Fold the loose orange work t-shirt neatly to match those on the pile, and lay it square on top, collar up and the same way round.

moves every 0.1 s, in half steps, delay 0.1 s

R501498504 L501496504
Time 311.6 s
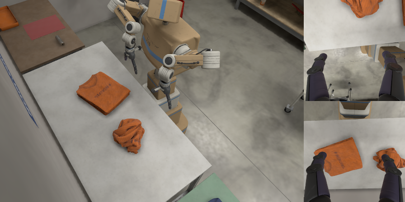C555 R469806541500600500553500415126t500426646i500574647e449722590 L523800466500600500447500585126t500575646i500426647e577714467

B500502500
B500508501
B499516502
L504500499 B499524503
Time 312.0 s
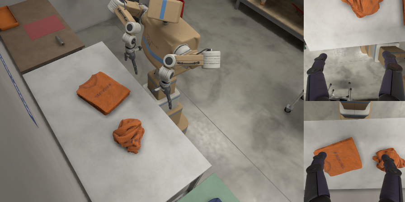C555 R471806538500600500553500415126t500426646i500574647e451722587 L525799464500600500447500585126t500575646i500426647e580714464

B499532504
B498539505
B498545506
B498550506
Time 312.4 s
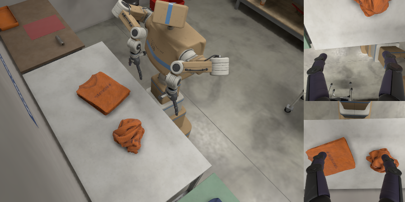C555 R481806524500600500554500416126t500426646i500574647e460722573 L536800451500600500445500584126t500575646i500426647e590714452

B497555507
B497560508
B497562508
B497561507
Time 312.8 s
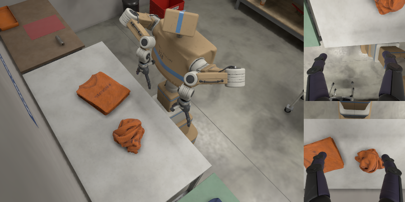C555 R499806500499600500556500417126t500426646i500574647e474722551 L556800428500600500443500582126t500575646i500426647e607714433

B497561507
B497561508
B498557508
B498555507
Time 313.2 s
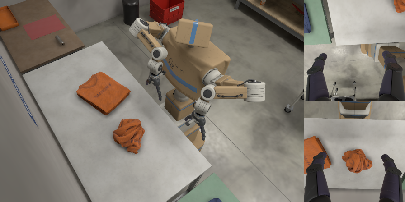C555 R513806481500600500558500418126t500426646i500574647e489722529 L571800410500600500442500581126t500575646i500426647e625714414

B498550506
B498545505
B498537505
B498530504
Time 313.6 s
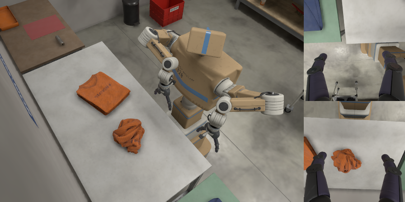C555 R526806465499600500559500419126t500426646i500574647e501722513 L585800395500600500441500580126t500575646i500426647e638714400

B499523503
B500515502
hold
hold
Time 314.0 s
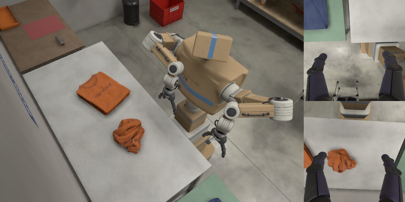C555 R530806459500600500560500420126t500426646i500574647e505722507 L590800389500600500440500580126t500575646i500426647e643714395

hold
hold
hold
hold
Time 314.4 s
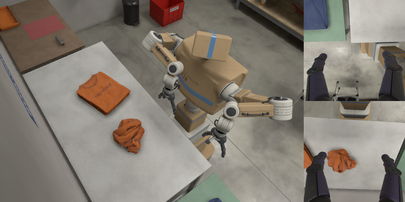C555 R530806459500600500560500420126t500426646i500574647e506722507 L590800390500600500440500580126t500575646i500426647e644714395

hold
hold
R493514506499502502500t500504500i500496500
R487532506496506507500t500512500i500488500
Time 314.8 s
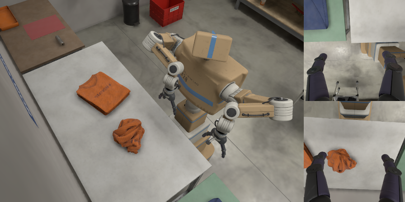C555 R529807459499600500559501419126t500427646i500573647e505723507 L590800390500600500440500580126t500575646i500426647e643714395

R479550506495508512500t500512500
R471564508494510514500t500510499i500490499
R469570509492512515500t500507500i500490500
R467570509490512515500t500505500i500496500
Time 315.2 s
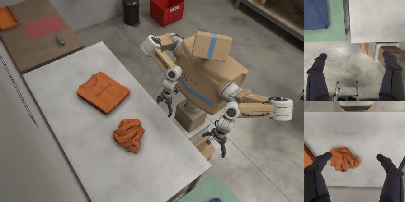C555 R523820460489599496553502415100t500441646i500558647e502729504 L590800390500600500440500580126t500575646i500426647e644714395

R467574509490512517500t500505500i500495500
R469572509492512517500t500498501i500493501e504540476
R469572509492512517500t500511501i500474499e507540475
R467572509490512517500t500502500i500499500
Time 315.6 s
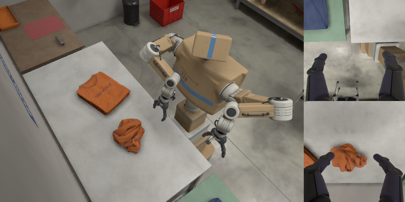C555 R515838461476597492544503410076t500449647i500542647e502738499 L590800390500600500440500580126t500575646i500426647e644714395

R467570509490512515500t500512499i500488499
R467572509492512515500t500497499i500512500e500574477
R469572507492512517500t500496499i500509499e498584480
R469570507492512517500e496588487
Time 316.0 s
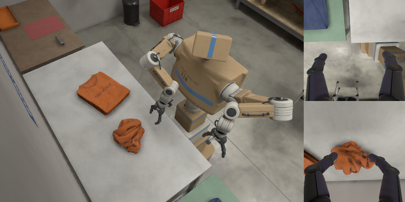C555 R509852462466593489537503407083t500449646i500548647e502752495 L590800390500600500440500580126t500575646i500426647e644714395

R475558507492510515500e498578492
R483542507494506510500i500502500
R491520505495504505500
R497504503
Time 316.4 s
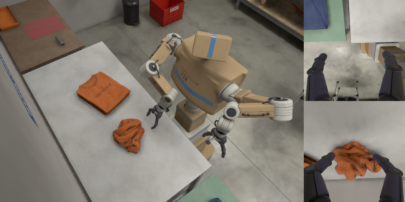C555 R504861462458590488531501405090t500447646i500553647e502764494 L590800390500600500440500580126t500575646i500426647e644714395

hold
hold
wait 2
R501496504
R502494506
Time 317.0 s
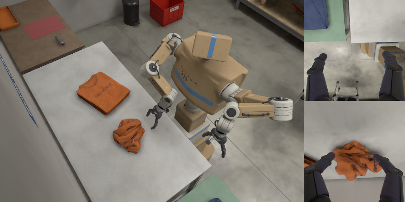C555 R504862462458590487531501405090t500446646i500553647e502764494 L590800390500600500440500580126t500575646i500426647e644714395

hold
hold
hold
R490512503501498498500t500506500i500490500
R480526502
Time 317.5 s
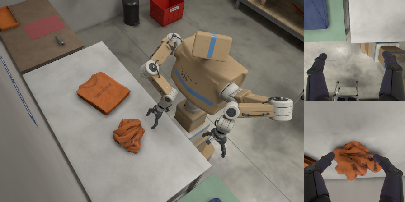C555 R504861463458590487531501405090t500447646i500553647e501764494 L590800390500600500440500580126t500575646i500426647e644714395

R469544501502496493500i500495500
R463556496502494491500i500497500e463548529
R463562496502494491500i500498500e464568535
R467564495500496494500t500502500e472570535
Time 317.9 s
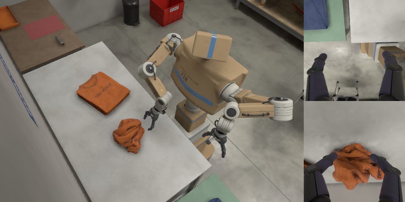C555 R498872462463592488534502406076t500452646i500545647e495774499 L590800390500600500440500580126t500575646i500426647e644714395

R474554495t500504500e490564524
R484538496t500502500i500496500
R494520500t500508500i500486499
Rt500501500i500501500
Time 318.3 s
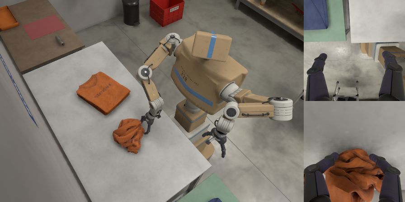C555 R493883460465593488535502406069t500455646i500541647e494783502 L590800390500600500440500580126t500575646i500426647e644714395

Ri500504500
hold
hold
R501502502
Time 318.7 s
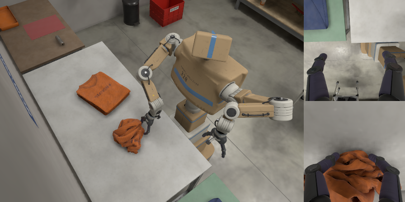C555 R493883460465593488535501407069t500457646i500542647e493783503 L590800390500600500440500580126t500575646i500426647e644714395

R501506502
R501510502
R501510502
R499508502
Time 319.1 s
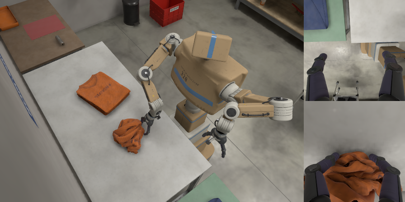C555 R493885460465593488535501407069t500456646i500542646e494785503 L590800390500600500440500580126t500575646i500426647e644714395

R501496504
hold
hold
hold
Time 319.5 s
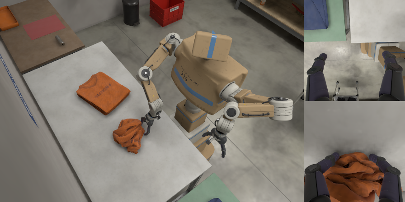C555 R493885460465593488536501407070t500456646i500543646e494785503 L590800390500600500440500580126t500575646i500426647e644714395

hold
hold
R494498500
R487498498
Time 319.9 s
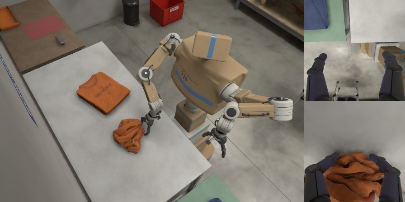C555 R493885460465593488536501407070t500456646i500543646e494785503 L590800390500600500440500580126t500575646i500426647e644714395

R484498496
R484498496
hold
hold
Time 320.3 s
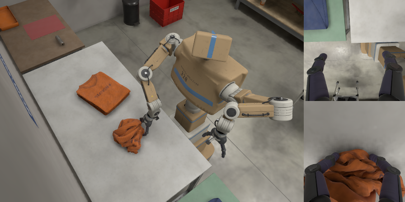C555 R490885459465593488535501407070t500456646i500543646e493785503 L590800390500600500440500580126t500575646i500426647e644714395

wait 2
Rt500505500i500495500
hold
R499500502t500505500i500495500
Rt500505500i500495500
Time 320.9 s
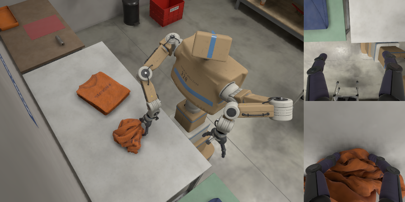C555 R490885459465593488535501407063t500460646i500540646e493785503 L590800390500600500440500580126t500575646i500426647e644714395

R501502504t500505500i500495500
Rt500505500
R499500504t500505500i500495500
Rt500505500
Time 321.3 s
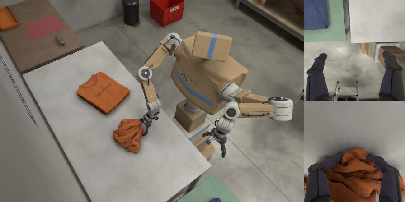C555 R490885458465593487535500407055t500467646i500538646e493785503 L590800390500600500440500580126t500575646i500426647e644714395

Rt500505500
Rt500505500i500495500
Rt500505500
Rt500505500
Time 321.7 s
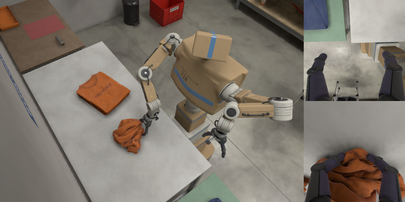C555 R489885458465593487535501407046t500472646i500535646e493785503 L590800390500600500440500580126t500575646i500426647e644714395

Rt500505500i500496501
Rt500505500i500496501
Rt500505500i500500501
Rt500505500
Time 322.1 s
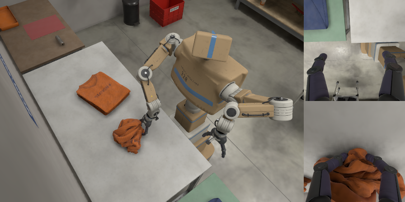C555 R489885458465593487536501407040t500477646i500534647e493785503 L590800390500600500440500580126t500575646i500426647e644714395

Rt500505500
Rt500505500
Rt500505500
Rt500505500
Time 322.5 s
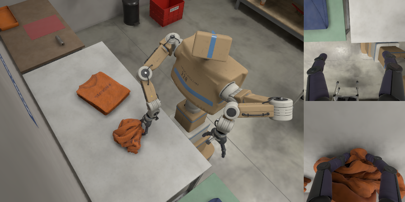C555 R489885458465593487536500407035t500483646i500534647e493785503 L590800390500600500440500580126t500575646i500426647e644714395

R501500504t500506500
Rt500506500
Rt500506500
Rt500506500
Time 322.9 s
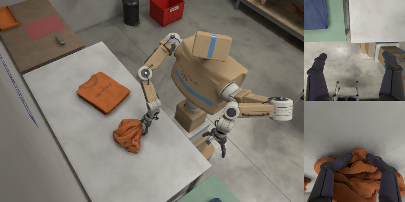C555 R489885459465593488535501407028t500490647i500535647e493785503 L590800390500600500440500580126t500575646i500426647e644714395

Rt500506500
Rt500506500
Rt500503499i500498500
Rt500513493i500478495
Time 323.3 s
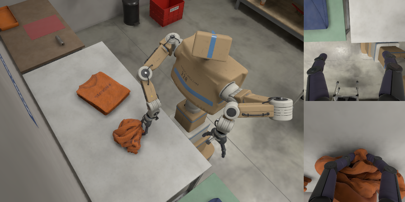C555 R489885459465593488535501407023t500495647i500535647e493785503 L590800390500600500440500580126t500575646i500426647e644714395

Rt500524484i500460485
R501498504t500529478i500452475
Rt500522486i500466484
R501498502t500516491i500474490
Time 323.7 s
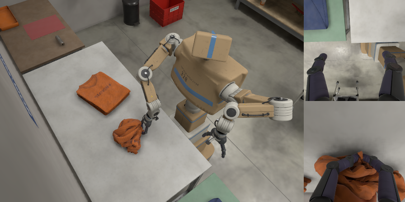C555 R490885459465593488536501407002t500504642i500522644e494785503 L590800390500600500440500580126t500575646i500426647e644714395

R501500502t500510495i500483495
R501502504t500510495
hold
Rt500512493i500479493
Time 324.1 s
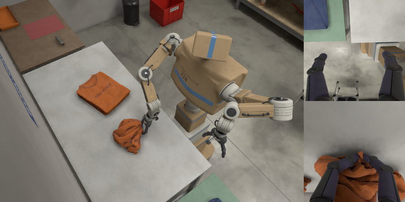C555 R490886459465593488535501406003t500504643i500523645e494785503 L590800390500600500440500580126t500575646i500426647e644714395

Rt500515491i500474490
Rt500518488i500470487
Rt500521486i500465484
Rt500523483i500461480
Rt500525481i500458477
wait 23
R504482505
R508460506
R510434506t500523483i500461480
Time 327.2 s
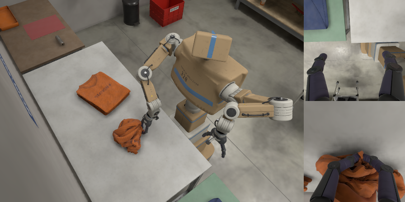C555 R490882459465593488536501407002t500505643i500523645e492783503 L590800390500600500440500580126t500575646i500426647e644714395

R508414506t500524482i500460479
R508406506t500525481i500458477e487434498
R507406504500498500500e494418493
R505416505499488504500e495424497
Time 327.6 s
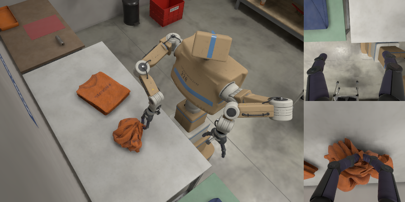C555 R492864459465593487536500407002t500505643i500523645e489769503 L590800390500600500440500580126t500575646i500426647e644714395

R505428505498478507500e498430501
R504434505496472509500e498430507
R504432507495470512500e497436511
R504428507495468512500e495438518
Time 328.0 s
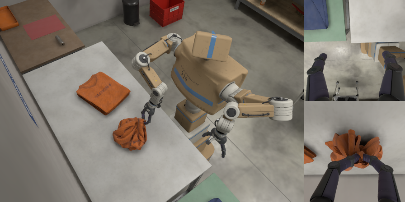C555 R493849460462590477553501415002t500505643i500523645e488755505 L590800390500600500440500580126t500575646i500426647e644714395

R504420505495466512500t500522484i500461481
R504414505494468510500t500525481i500458477
R503410503494468510500
R503408503495468512500
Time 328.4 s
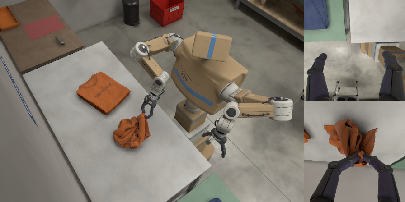C555 R494829460463585463574503433002t500505643i500523645e486741512 L590800390500600500440500580126t500575646i500426647e644714395

R504404505495468512500
R504404505494470510500
R503404503494472510500e495444562
R503404503494472510500e498448565
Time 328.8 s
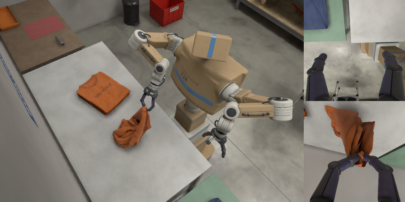C555 R494812460465581453585506448001t500505643i500523645e485728523 L590800390500600500440500580126t500575646i500426647e644714395

R503404503494472510500i500457476e496456568
R503406503496474507500e494464568
R503410503496476507500e496472566
R503422503496480507500e499480554
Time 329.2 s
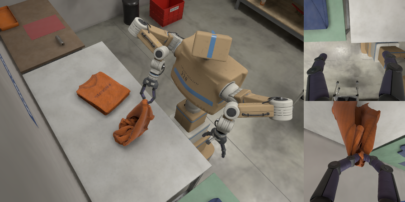C555 R495792460470577444593511465001t500506643i500524645e484720538 L590800390500600500440500580126t500575646i500426647e644714395

R501446504497486505500e498490538
R501468502499492502500e498494521
hold
hold
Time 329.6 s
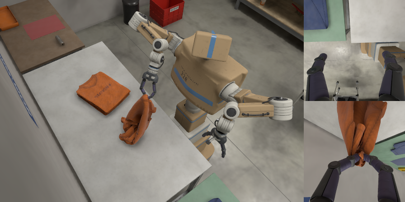C555 R495785460472576441595513471001t500506643i500524645e485718543 L590800390500600500440500580126t500575646i500426647e644714395

hold
hold
hold
hold
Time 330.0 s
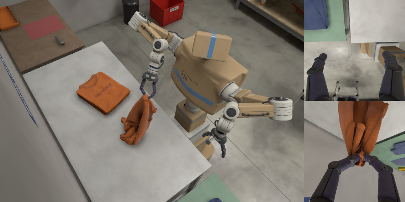C555 R495785460472576441595513471001t500506643i500524645e485718543 L590800390500600500440500580126t500575646i500426647e644714395

hold
hold
hold
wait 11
R501480504494498502500
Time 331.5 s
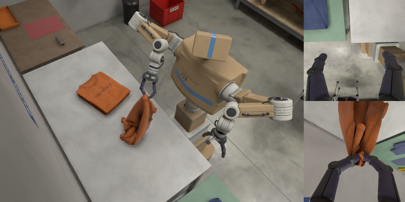C555 R495785460472576441595513471001t500506643i500524645e485718543 L590800390500600500440500580126t500575646i500426647e644714395

R503458503491498505500
R503434503487498506500
R502418501483498507500
R502410501481496507500
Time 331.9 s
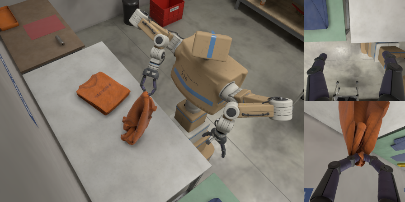C555 R495770460470568433595514471001t500506642i500524645e486715549 L590800390500600500440500580126t500575646i500426647e644714395

R504408501480496510500
R504410499480496510500e518480534
R504408499480496510500
R502412501482496509500
